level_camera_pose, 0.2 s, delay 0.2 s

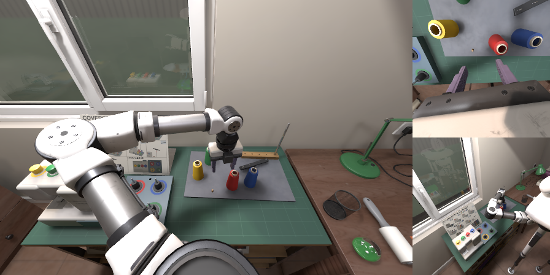R 66 476 356, 0 100 -1, 98 0 18, 64. Base. Head 0 42. Camera 659, 0 67 74, 100 0 0
R516619339500600499598500518064 B500500500 E500500

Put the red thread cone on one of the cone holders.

R530627344501600499598500521064
